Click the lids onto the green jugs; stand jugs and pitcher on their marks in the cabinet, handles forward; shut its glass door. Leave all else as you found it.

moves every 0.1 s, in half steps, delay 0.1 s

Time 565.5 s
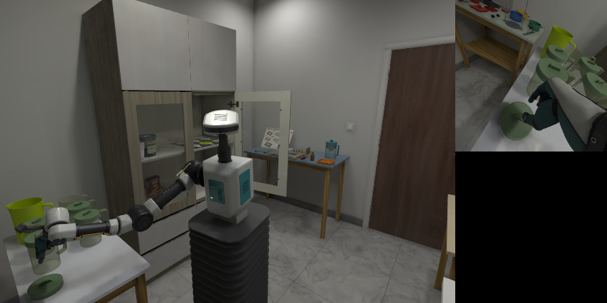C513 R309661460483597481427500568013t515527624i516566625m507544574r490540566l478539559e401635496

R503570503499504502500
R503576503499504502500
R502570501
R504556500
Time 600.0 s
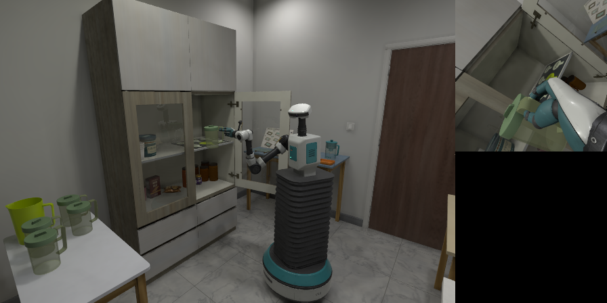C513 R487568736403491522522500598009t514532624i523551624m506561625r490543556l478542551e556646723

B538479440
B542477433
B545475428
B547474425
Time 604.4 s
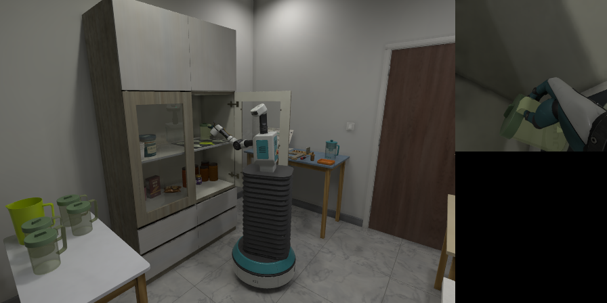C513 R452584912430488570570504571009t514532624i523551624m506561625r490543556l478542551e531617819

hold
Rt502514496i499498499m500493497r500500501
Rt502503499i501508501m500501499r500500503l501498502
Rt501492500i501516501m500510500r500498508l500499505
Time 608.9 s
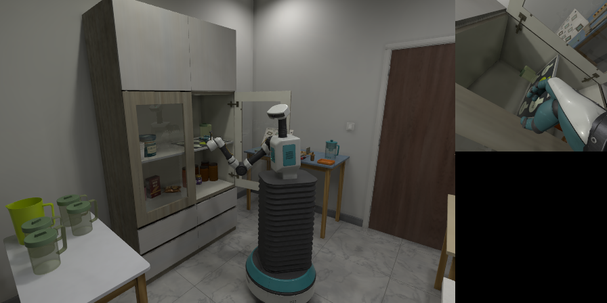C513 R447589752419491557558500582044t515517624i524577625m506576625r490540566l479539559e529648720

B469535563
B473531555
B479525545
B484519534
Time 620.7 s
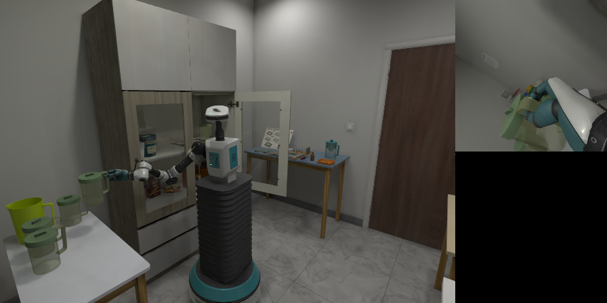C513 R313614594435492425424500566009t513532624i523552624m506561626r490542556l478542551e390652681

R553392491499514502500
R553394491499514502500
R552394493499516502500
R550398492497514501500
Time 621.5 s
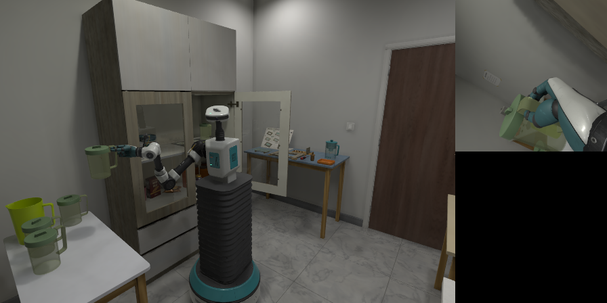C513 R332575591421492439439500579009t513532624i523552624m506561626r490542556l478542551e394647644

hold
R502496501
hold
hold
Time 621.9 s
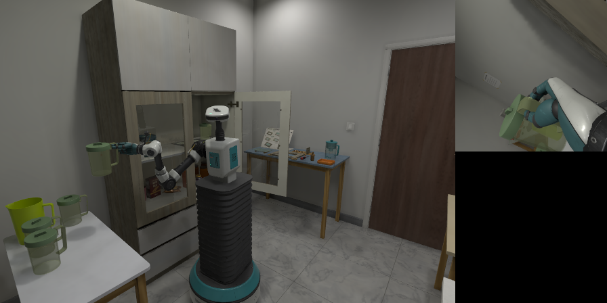C513 R333572591420491441440500580009t513532624i523552624m506561626r490542556l478542551e396646640

B498502498
B494505494
B489509489
B484513485
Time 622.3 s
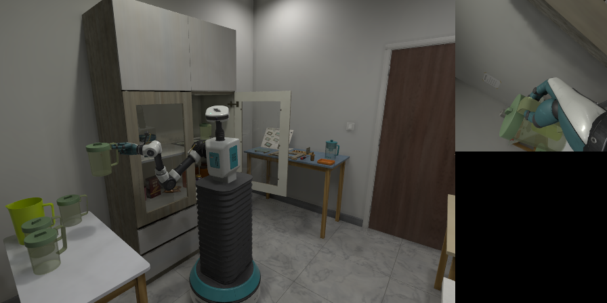C513 R333573592420492441441500581009t513532624i523552624m506561626r490542556l478542551e397646641

B479518481
B475522476
B471525471
B467528468
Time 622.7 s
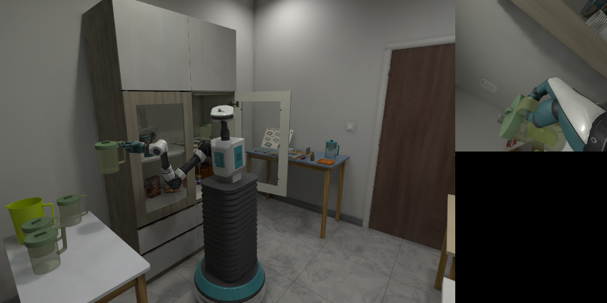C513 R341572604417491446445500584009t513532624i523552624m506561626r490542556l478542551e407646648

B464531465
B460535461
B457538458
B455540456
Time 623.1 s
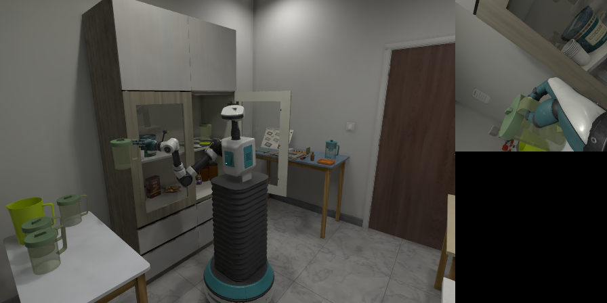C513 R356572624411491455454500589009t513532624i523552624m506561626r490542556l478542551e426646662

B453542454
B451545451
B449547449
B448547449
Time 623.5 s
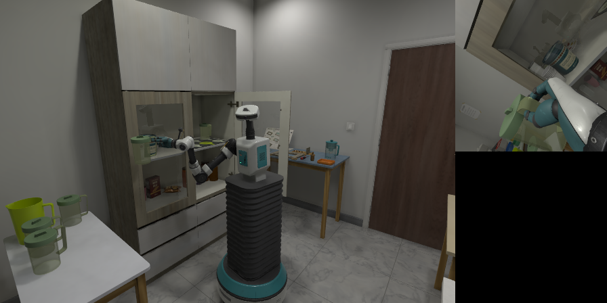C513 R379572647406491467467500594009t513532624i523552624m506561626r490542556l478542551e454646675

B447547448
B447548448
B448547448
R501496496 B448547449
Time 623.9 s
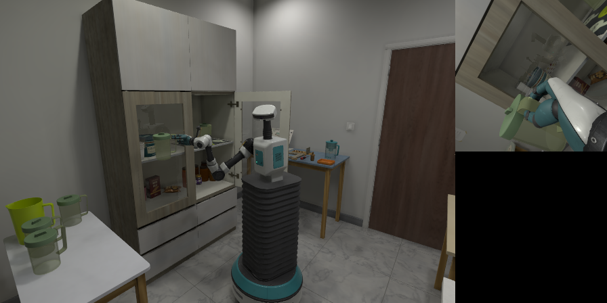C513 R409572670402491481481500598009t513532624i523552624m506561626r490542556l478542551e486646686

B448547448
B449546450
B451544452
B454541455
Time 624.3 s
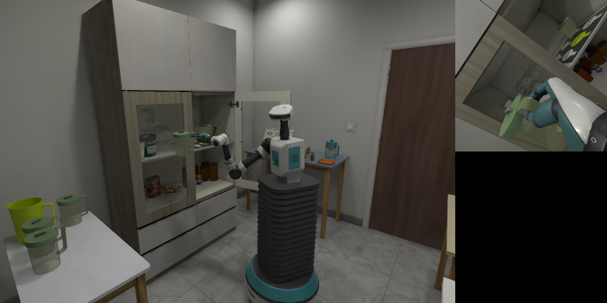C513 R440572688400491496496500600009t513532624i523552624m506561626r490542556l478542551e520646692

B457539457
B459537459
B462533463
B465530466
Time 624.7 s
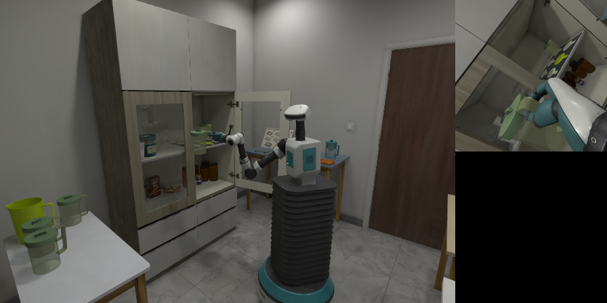C513 R470572699401491509509500600009t513532624i523552624m506561626r490542556l478542551e549646693

B468527469
B473523474
B477520478
B482516482
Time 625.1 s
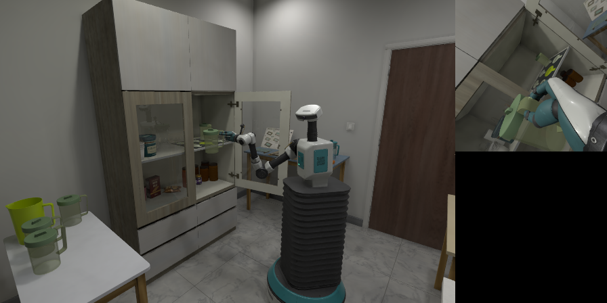C513 R492572704402491518518500598009t513532624i523552624m506561626r490542556l478542551e570646692

B486512486
B491508491
B495504496
B500500498
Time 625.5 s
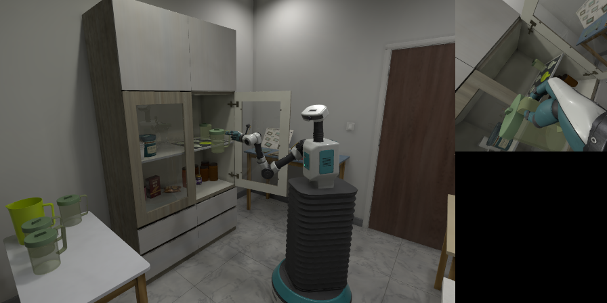C513 R502572706403491522522500597009t513532624i523552624m506561626r490542556l478542551e579646691

B506496497
B511494493
B516491489
B521488486
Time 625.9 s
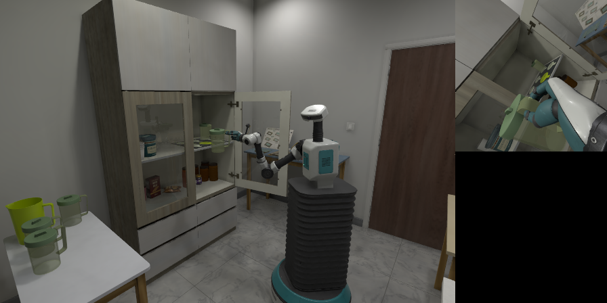C513 R501572709403491523524500597009t513532624i523552624m506561626r490542556l478542551e578646693

B526485483
B530483479
B534480476
B537478474
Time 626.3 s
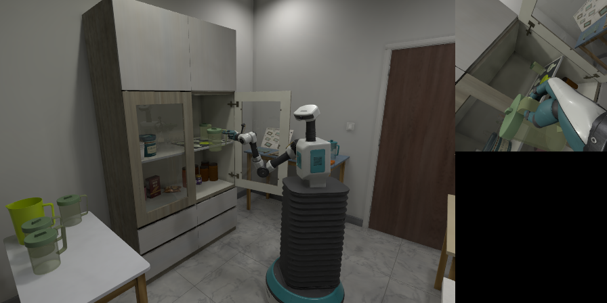C513 R494572721404491528528500596009t513532624i523552624m506561626r490542556l478542551e571646701

B541476472
B544475470
B546473468
B548471467
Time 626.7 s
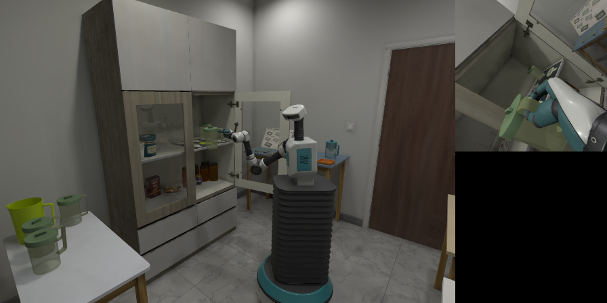C513 R485572743407491536536500593009t513532624i523552624m506561626r490542556l478542551e559646716

B550470465
B551470465
B552469464
B552469465
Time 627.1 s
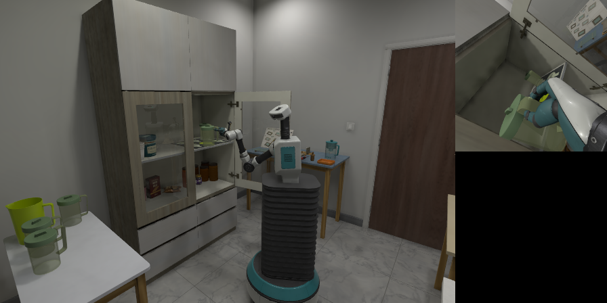C513 R476572770411491545545500589009t513532624i523552624m506561626r490542556l478542551e547646736

B552469464
B551470465
B548471466
B546472468
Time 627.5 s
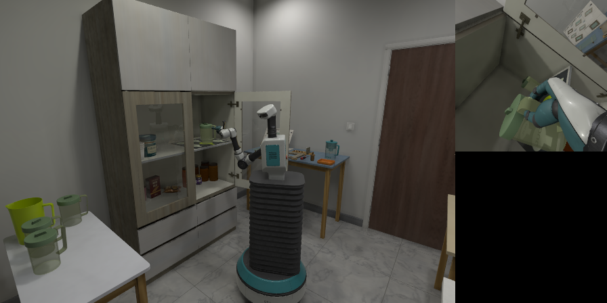C513 R469572800416491554554500584009t513532624i523552624m506561626r490542556l478542551e537646758

B544474469
B542476472
B539478473
B534480476
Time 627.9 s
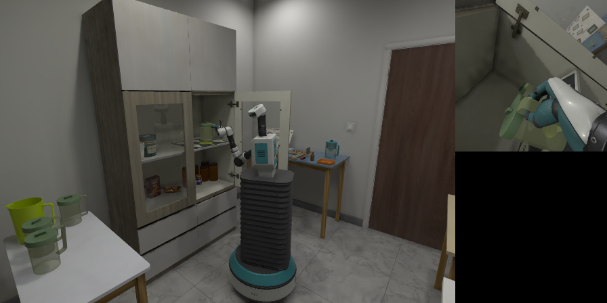C513 R466572826422491561562500579009t513532624i523552624m506561626r490542556l478542551e530646778

B530482479
B526485483
B522488485
B516491488
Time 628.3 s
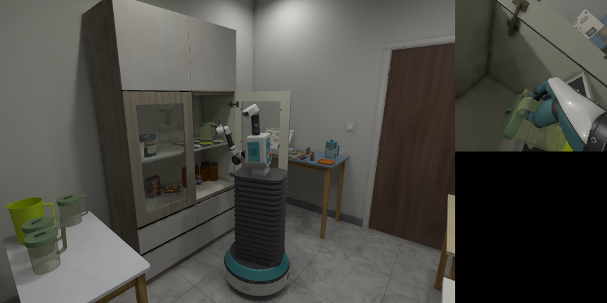C513 R465572844426491566566500575009t513532624i523552624m506561626r490542556l478542551e526646793

B512493492
B507496496
hold
hold
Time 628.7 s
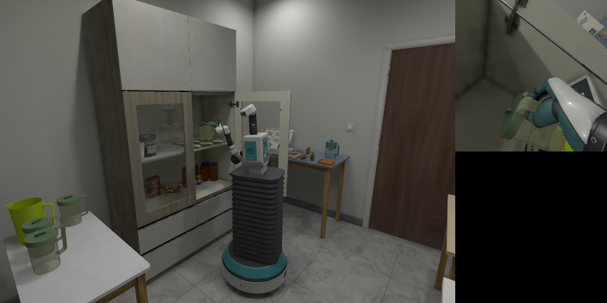C513 R465572851427491568568500573009t513532624i523552624m506561626r490542556l478542551e524646798

hold
hold
hold
R485504516499502502500
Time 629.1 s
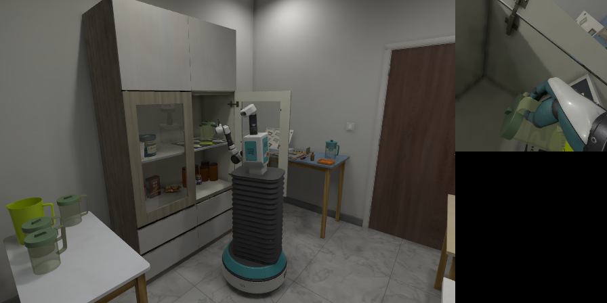C513 R465572851427491568568500573009t513532624i523552624m506561626r490542556l478542551e524646798

R469508531499504504500
R447514548498504506500
R430516558497504507500
R413514556498504506500
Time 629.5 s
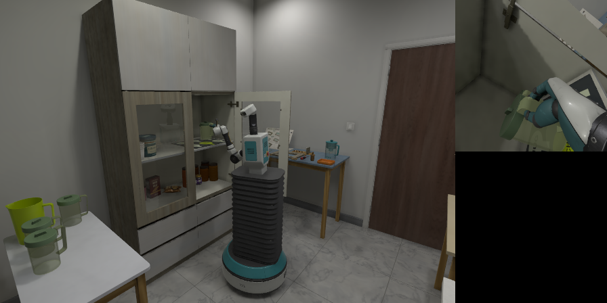C513 R459574858429491570570503571009t513532624i523552624m506561626r490542556l478542551e522644798

R406508547
R404504542501500503500
R411504545
R425502550
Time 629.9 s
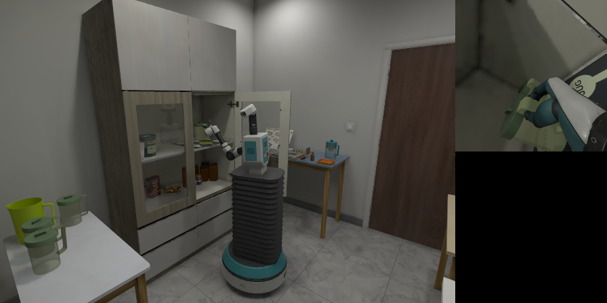C513 R440577869431490571571505570009t513532624i523552624m506561626r490542556l478542551e512635795

R436502552
R453506544
R473514526
R488520508
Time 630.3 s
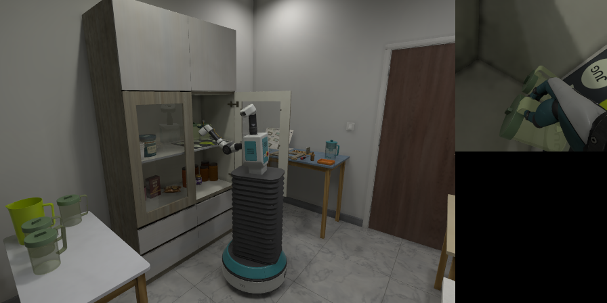C513 R426579880431489571571505570009t513532624i523552624m506561626r490542556l478542551e505621796

R498520499
R501512496
R503500497500500500500
hold
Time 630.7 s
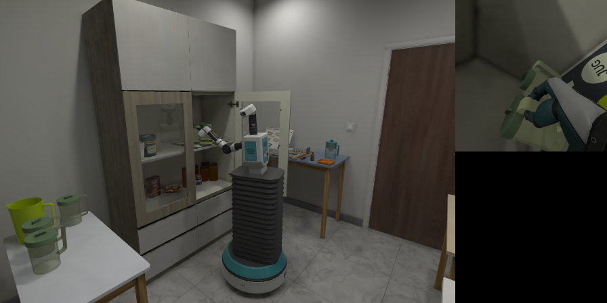C513 R424584882430489571571505570009t513532624i523552624m506561626r490542556l478542551e505621796

hold
hold
hold
R501498496t503516495i500497499m499491496r499501500l500500501
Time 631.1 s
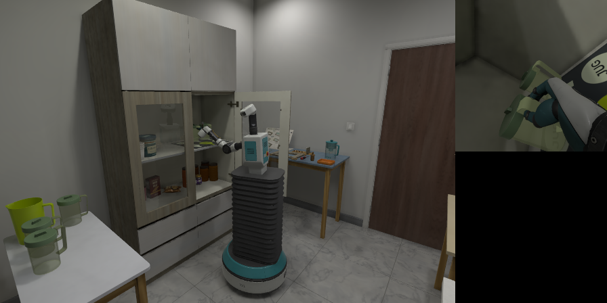C513 R424584882430489571571505570009t513532624i523552624m506561626r490542556l478542551e505621796

Rt502505498i501507501m500500498r500498502l500500503
Rt502492500i502517501m500510499r500498505l501498506
Rt501486500i501519501m500513499r500498509l501498507
Rt500485500i500515500m500512500
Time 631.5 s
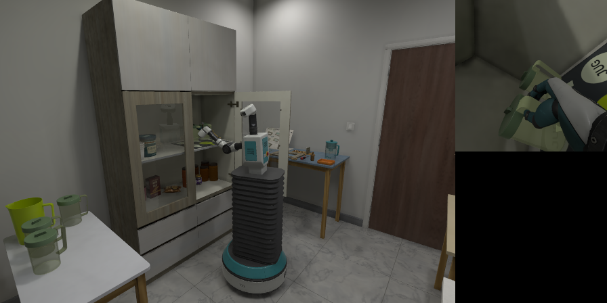C513 R424584882430489571571505570020t515530624i524564625m506566625r490540560l478540555e505621796

Rt500492500m500506500l500499503
Rt500498500m500501500
hold
R509494488t500498500i500502500m500502500
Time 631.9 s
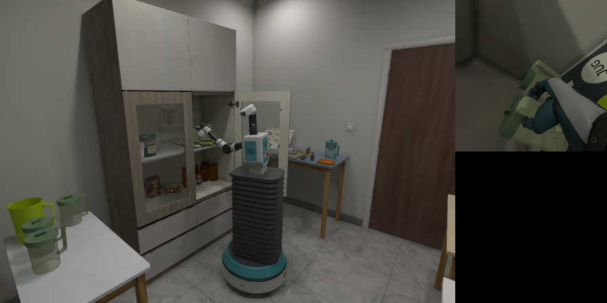C513 R424584882430489571571505570041t515519624i524574625m506575625r490540566l478539559e505621796

R523494475m500502500
R536494463
R547492458
R555492457
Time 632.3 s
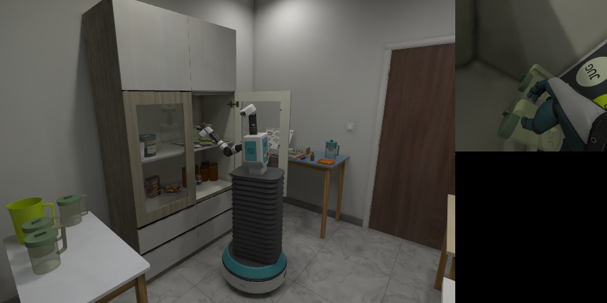C513 R429584877430490571571506570044t515517624i524576625m506576625r490540566l478539559e507627795

R565494461
R578494471
R594496479500502500500
R605502485501504498500
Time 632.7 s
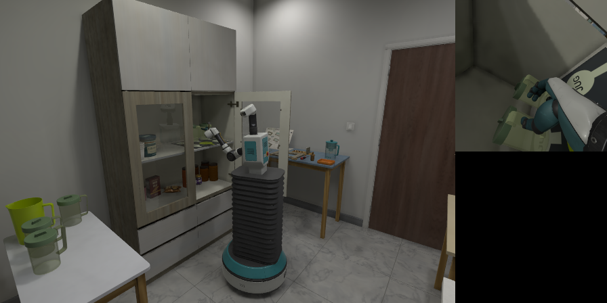C513 R444583870430490571571506570044t515517624i524576625m506576625r490540566l478539559e515639795

R604512487501506498500
R599524489503510497500
R589532492504514495500
R573532494503516493500
